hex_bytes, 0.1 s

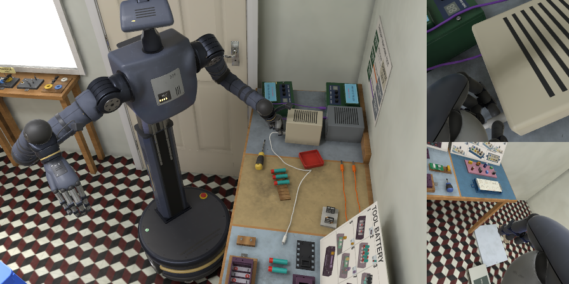R -464 885 738, 0 100 0, 59 0 -81, 96, tips 15 -12 123, 21 106 124, 4 106 125, -13 107 122, -28 104 102. L 236 1281 1392, 27 91 -31, -21 -26 -94, 0, tips 17 -37 106, 18 -56 108, 6 -46 62, -10 -43 56, -22 -42 51. Base. Camera 1311, -5 68 73, 100 7 0

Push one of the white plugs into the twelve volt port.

8008008008008008000008008008008008008008008008008008008008008008007FD8027F4800800800FFF7DA88D85A7DA773880800800800800800800800800800800800800
